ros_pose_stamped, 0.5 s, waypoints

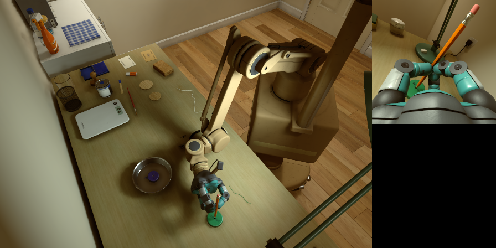R 255 612 850, -51 86 0, 86 51 -1, 4, tips 0 -15 109, 9 5 110, -10 5 110. Camera 236 893 1608, 20 -60 -77, -96 -27 -4
pose: {position: {x: 0.2554, y: 0.6121, z: 0.8498}, orientation: {x: -0.353, y: -0.612, z: -0.348, w: 0.616}}
gripper: {position: 0.0037}
thumb: {thumb_x: 0.0000, thumb_y: -0.0150, thumb_z: 0.1087}
index: {index_x: 0.0093, index_y: 0.0054, index_z: 0.1101}
middle: {middle_x: -0.0095, middle_y: 0.0055, middle_z: 0.1102}

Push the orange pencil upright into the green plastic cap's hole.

pose: {position: {x: 0.2552, y: 0.6144, z: 0.8388}, orientation: {x: -0.353, y: -0.613, z: -0.348, w: 0.616}}
gripper: {position: 0.0000}
thumb: {thumb_x: 0.0000, thumb_y: -0.0139, thumb_z: 0.1082}
index: {index_x: 0.0055, index_y: 0.0035, index_z: 0.1070}
middle: {middle_x: -0.0056, middle_y: 0.0035, middle_z: 0.1071}
